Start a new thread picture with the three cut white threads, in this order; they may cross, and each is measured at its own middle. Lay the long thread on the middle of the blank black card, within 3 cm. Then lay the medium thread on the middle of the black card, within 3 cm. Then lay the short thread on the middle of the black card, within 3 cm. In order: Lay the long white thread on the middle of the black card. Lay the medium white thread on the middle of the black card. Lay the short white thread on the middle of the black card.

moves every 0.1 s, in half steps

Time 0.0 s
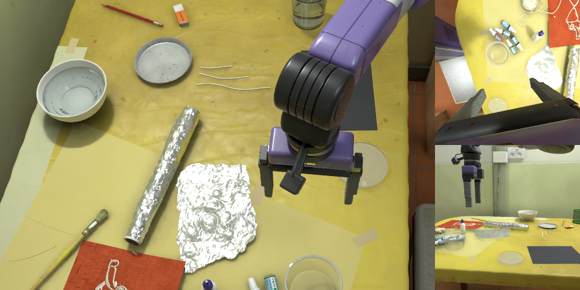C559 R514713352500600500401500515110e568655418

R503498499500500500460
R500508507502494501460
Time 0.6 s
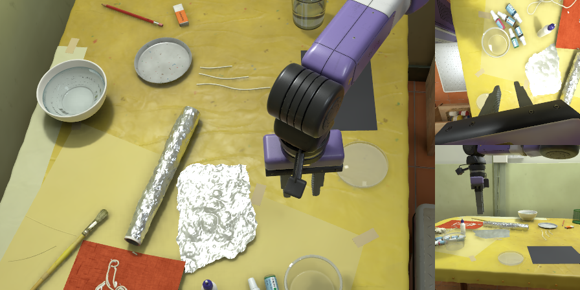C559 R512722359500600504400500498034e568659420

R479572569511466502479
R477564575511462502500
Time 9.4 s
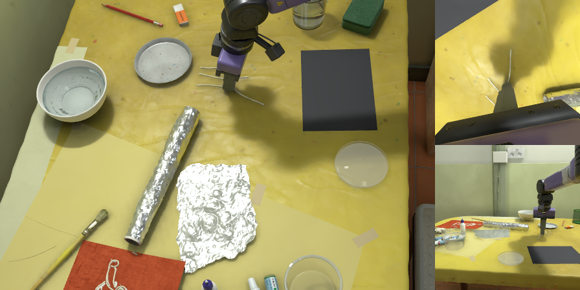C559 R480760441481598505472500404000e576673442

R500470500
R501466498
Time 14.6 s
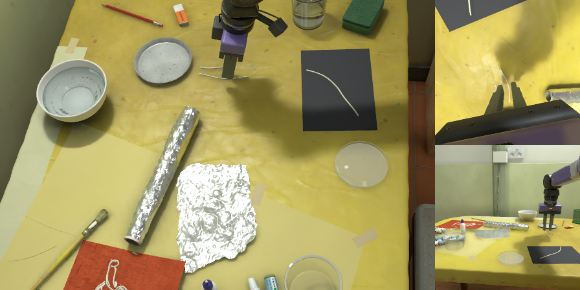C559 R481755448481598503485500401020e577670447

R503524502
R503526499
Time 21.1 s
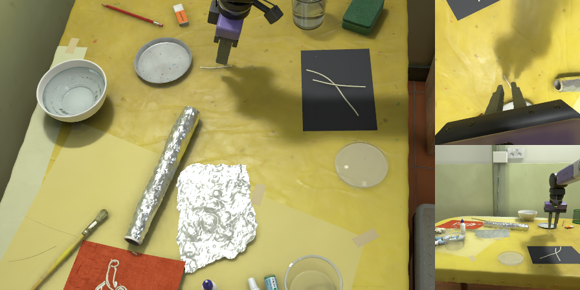C559 R478752456477597504481500402020e577669446

hold
R502498501
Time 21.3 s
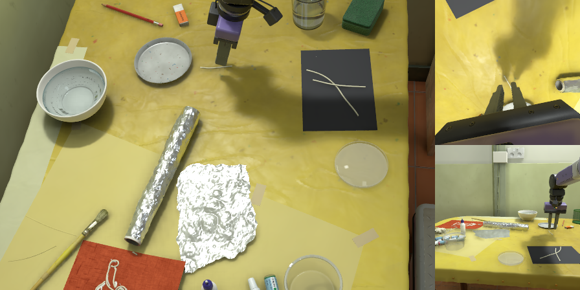C559 R477753456477597505481500402020e577670445

hold
R501498498
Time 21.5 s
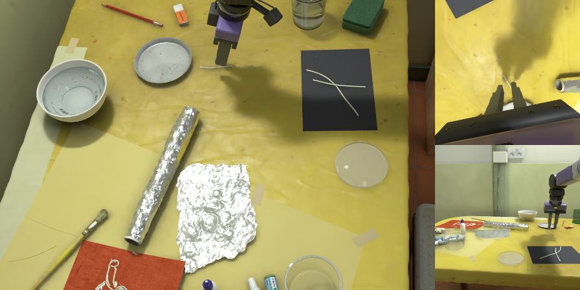C559 R477753456476597505481500402020e577670445

R502508501
R502520501
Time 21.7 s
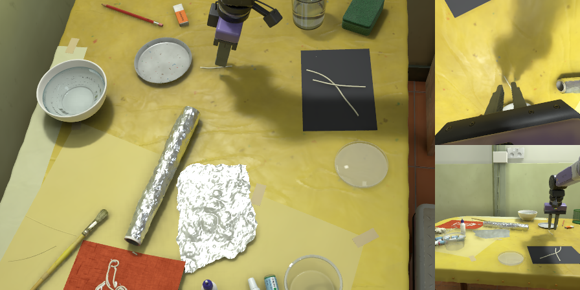C559 R477755456476597505481500402020e576670444

R503526499
R504526498501500503500
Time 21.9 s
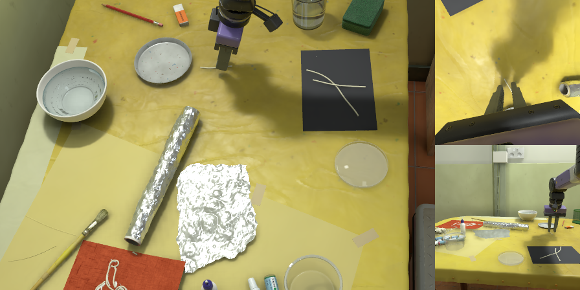C559 R477758456476597505481500402020e576672442

R502518501
R502510501
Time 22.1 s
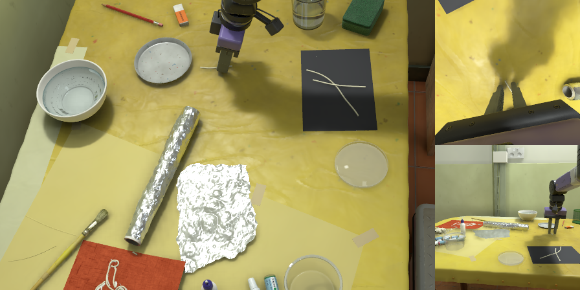C559 R477760456475597505481500402020e576674443

R502502497
hold
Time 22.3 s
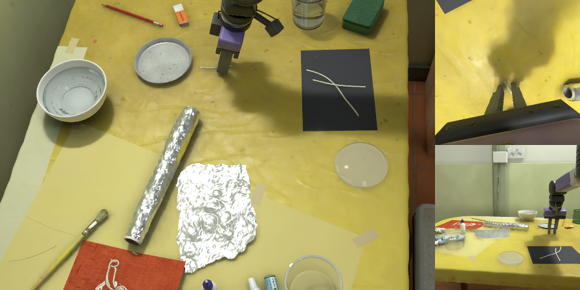C559 R477761456475597505481500402020e576674442

R503498499
R503498499500500500480
hold
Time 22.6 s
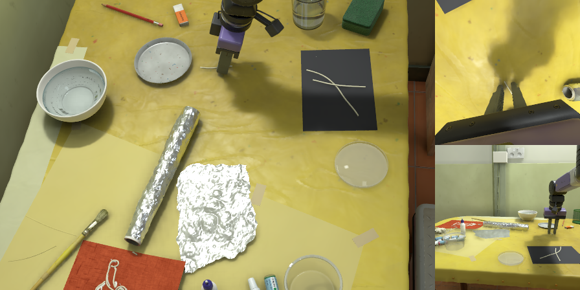C559 R477761456475597505481500402020e576674442

hold
hold
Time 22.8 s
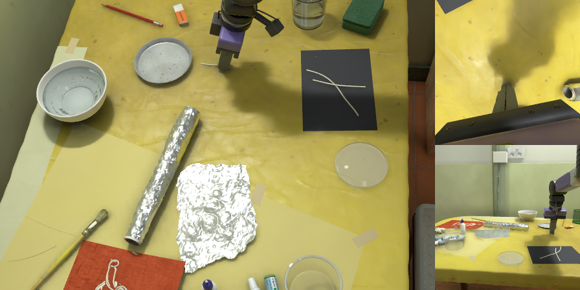C559 R477761456475597505481500402000e576674442

hold
R503496499
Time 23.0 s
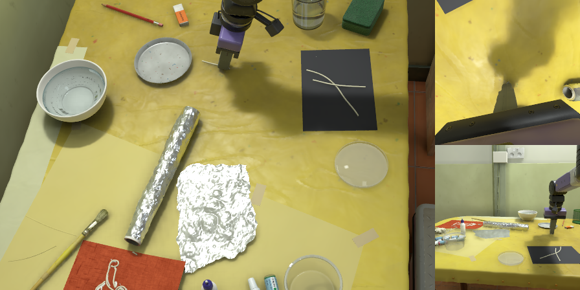C559 R477761456475597505481500402000e576674442

R503490499
R503478499
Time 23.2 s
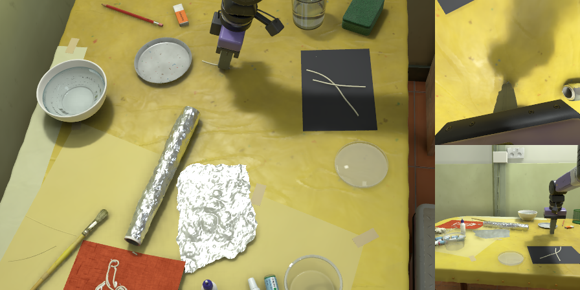C559 R477760456475597505481500402000e577674443

R501466498
R501462498
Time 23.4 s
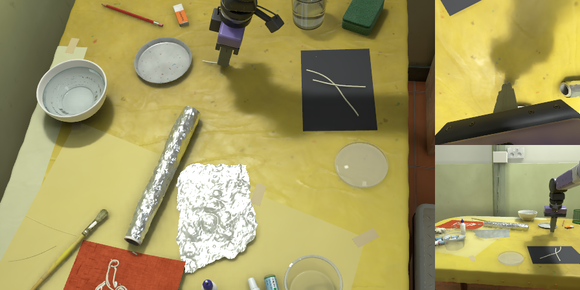C559 R477757456475597505481500402000e577672445

R500464500
R502476501
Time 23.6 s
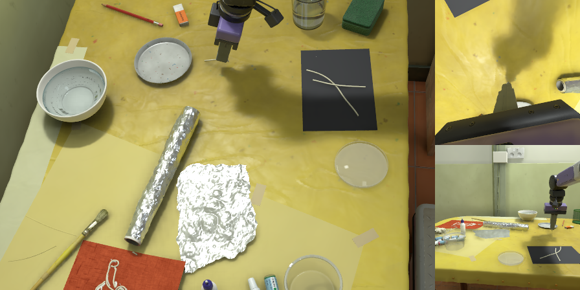C559 R477753456475597505481500402000e578670447

hold
hold
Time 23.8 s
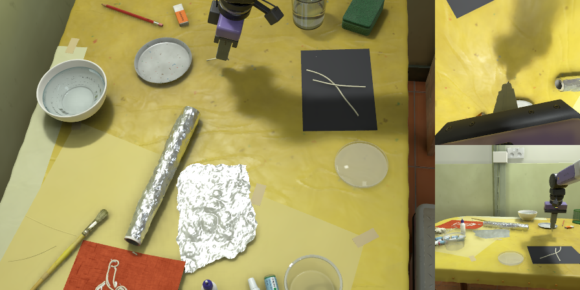C559 R477752456475597505481500402000e578669448

hold
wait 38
R505494496
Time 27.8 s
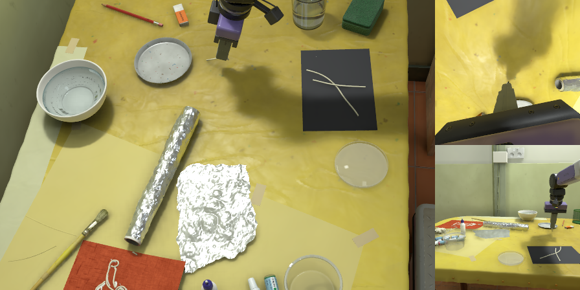C559 R477752456475597505481500402000e578669448

R520488491
R541480487
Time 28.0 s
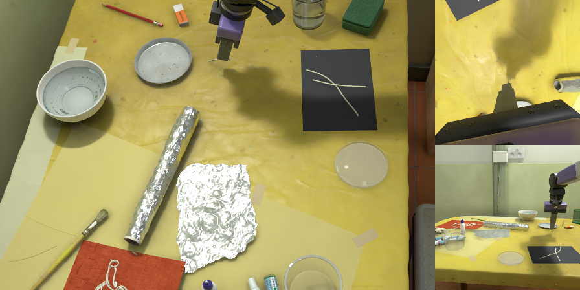C559 R479752455475597505481500402000e579669451

R562478479
R576480472
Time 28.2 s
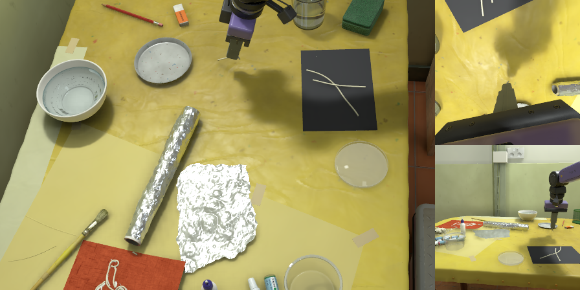C559 R483750454475597505481501402000e585667461

R588486467
R596494465e555496567
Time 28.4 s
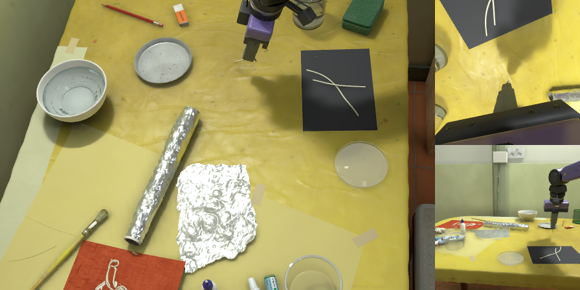C559 R494748450475597506481501402000e592665470

R599500465e556500558
R597500464e552498549
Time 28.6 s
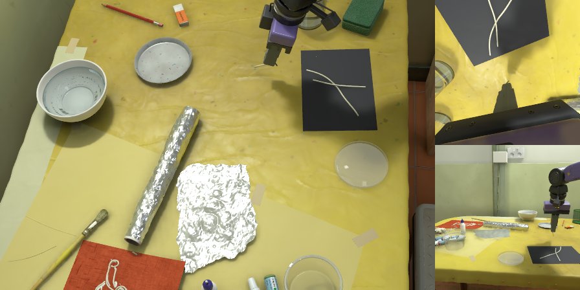C559 R505748446475597505481500402000e598665477

R597498464499502497500e549494542
R600502463e545502534
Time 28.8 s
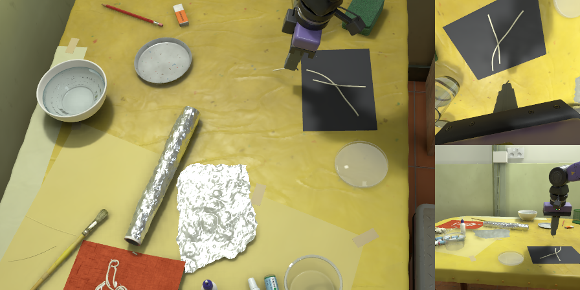C559 R515748443475597506480500402000e604664482

R597502464e546502533
R597502464
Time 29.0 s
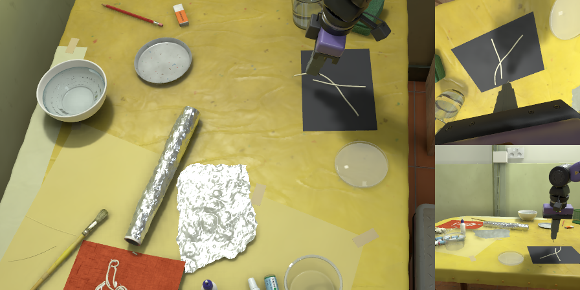C559 R526749439475597506480500402000e609664486

R584516470
R564532476
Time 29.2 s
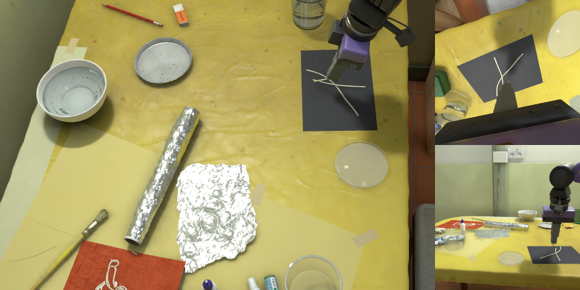C559 R534749436475597506480500402000e613665488

R540540485
R519538493
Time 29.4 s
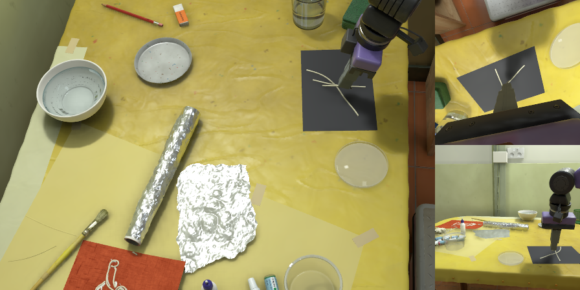C559 R540755434476597506480500402000e615668489

R504524498
hold
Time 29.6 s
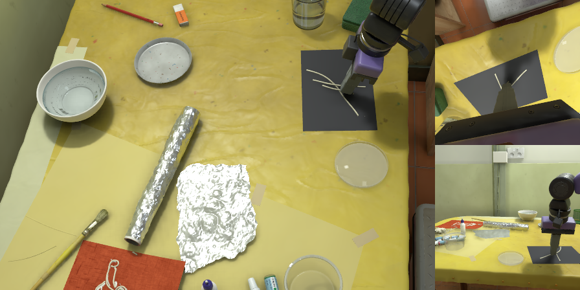C559 R541758434476597505480500402000e615669488

R501498498
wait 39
R501496498500500500522
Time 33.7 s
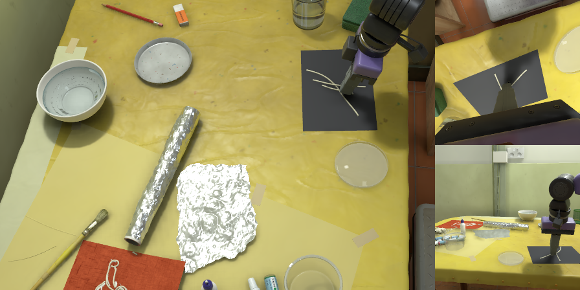C559 R541758433476597505480500402000e615670488

hold
hold
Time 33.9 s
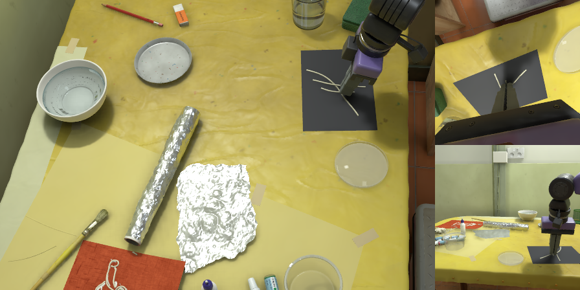C559 R541758433476597505480500402013e615669488

hold
hold
hold
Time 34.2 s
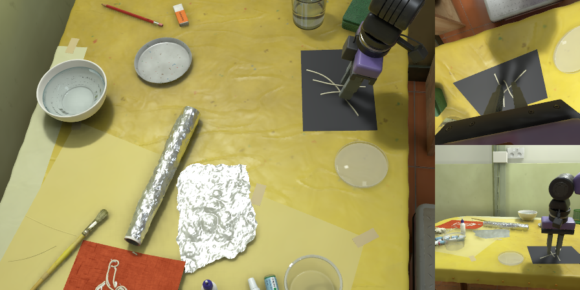C559 R541758433476597505480500402022e615669488

R503486499
R503466499499500502500
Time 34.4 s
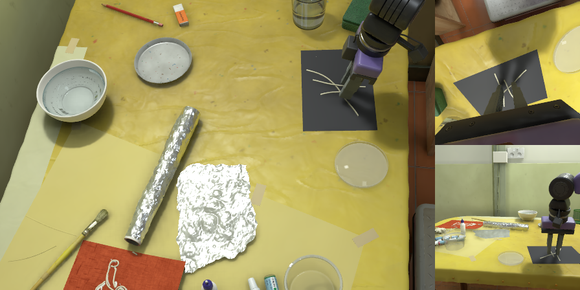C559 R541757433476597505480500402022e615669489

R500438500499500502540
R500412500500500500540e502454508
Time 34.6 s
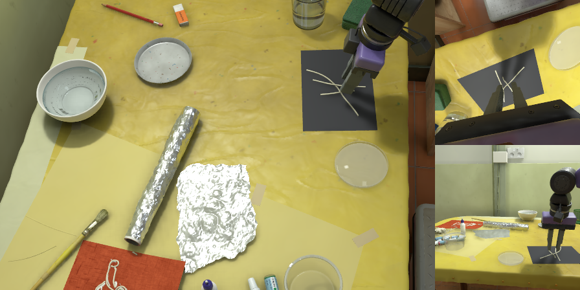C559 R541751433475597505480500402022e615665490

R503400499500500500540
R503402499500500500540
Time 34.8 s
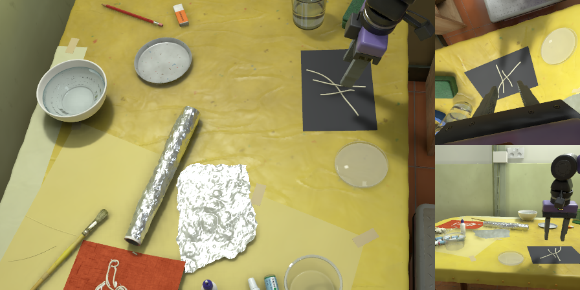C559 R541741433475597505480500402060e616659491

R501416498500500500540
R501434498500500500540
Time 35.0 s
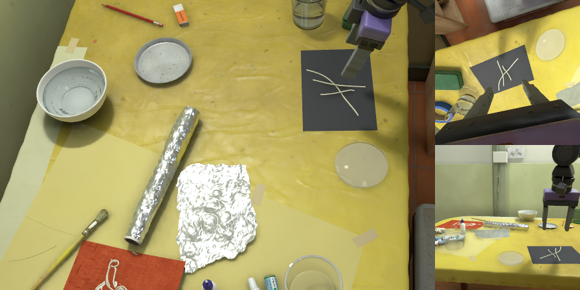C559 R541733433475597505480500402072e616653491

R503458499500500500527
R503482499
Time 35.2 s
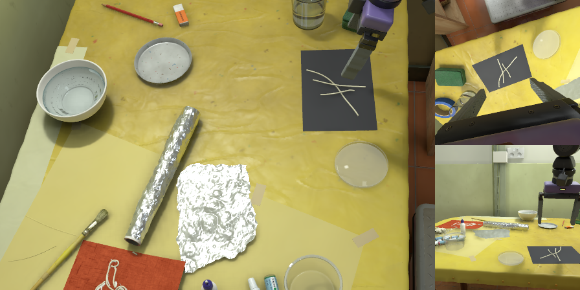C559 R541726433475597505480500402110e616650491

hold
hold
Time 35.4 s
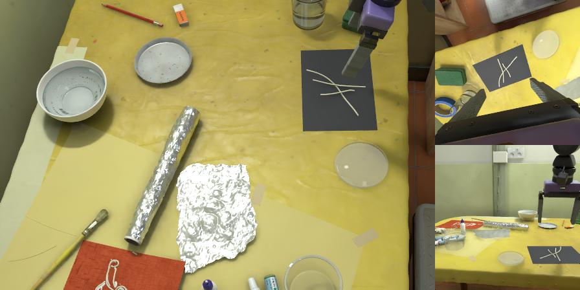C559 R541726433475597505480500402110e616650491

hold
hold
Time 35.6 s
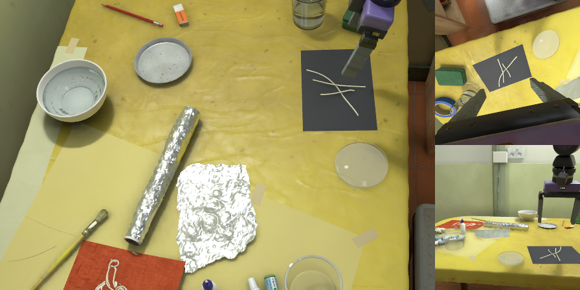C559 R541726433475597505480500402110e616650491

hold
hold
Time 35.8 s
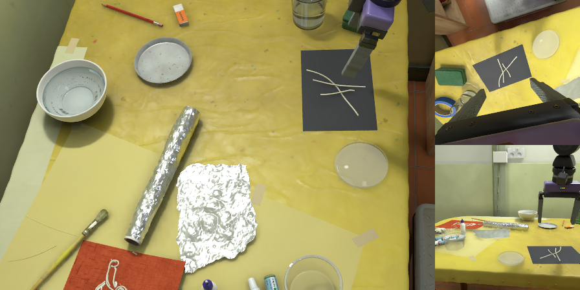C559 R541726433475597505480500402110e616650491

hold
hold
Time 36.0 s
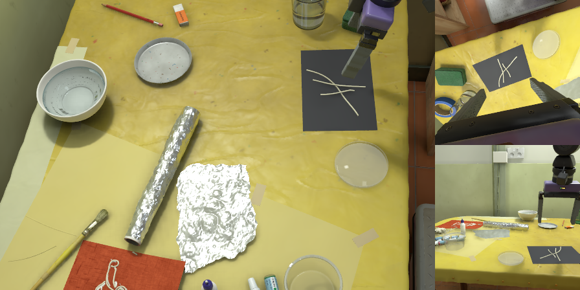C559 R541726433475597505480500402110e616650491

done
